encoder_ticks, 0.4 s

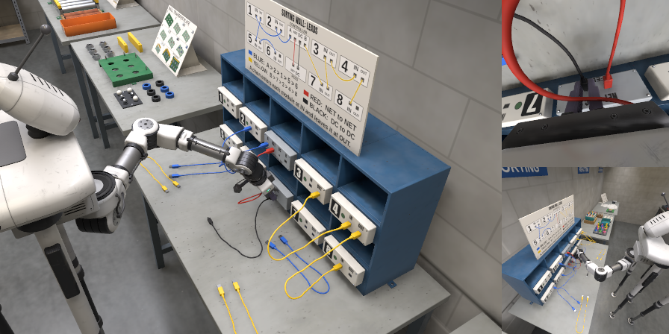R joints -54 97 100 103 -71 -61 -56, 845 27 84, 48 -1 -88, 1 100 0, 12. Torso joints 608. Base. Camera 176 -976 1173, 39 68 -62, 87 -50 0
1432,3148,3180,3225,1242,1350,1414,12,608,0,0,2048

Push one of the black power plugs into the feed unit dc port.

1448,3138,3182,3192,1251,1360,1427,0,608,0,0,2048
